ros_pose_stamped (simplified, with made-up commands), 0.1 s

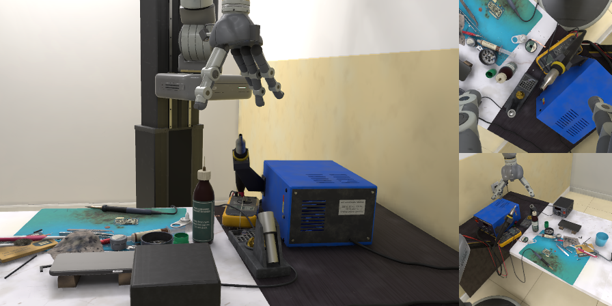R 488 -279 301, 0 0 -100, 0 100 0, 152, tips 0 -93 176, 30 122 159, 0 90 178, -30 122 159. Camera 1140 -947 360, -69 70 -19, 71 70 3
pose: {position: {x: 0.4883, y: -0.2785, z: 0.3008}, orientation: {x: -0.001, y: -1.000, z: 0.000, w: 0.000}}
gripper: {position: 0.1523}
thumb: {thumb_x: 0.0000, thumb_y: -0.0927, thumb_z: 0.1759}
index: {index_x: 0.0303, index_y: 0.1223, index_z: 0.1592}
middle: {middle_x: 0.0000, middle_y: 0.0901, middle_z: 0.1782}
ring: {ring_x: -0.0303, ring_y: 0.1223, ring_z: 0.1592}

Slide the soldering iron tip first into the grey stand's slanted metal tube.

pose: {position: {x: 0.4866, y: -0.2796, z: 0.2987}, orientation: {x: -0.001, y: -1.000, z: 0.001, w: 0.000}}
gripper: {position: 0.1418}
thumb: {thumb_x: 0.0000, thumb_y: -0.0822, thumb_z: 0.1759}
index: {index_x: 0.0303, index_y: 0.1243, index_z: 0.1571}
middle: {middle_x: 0.0000, middle_y: 0.0795, middle_z: 0.1782}
ring: {ring_x: -0.0303, ring_y: 0.1243, ring_z: 0.1571}
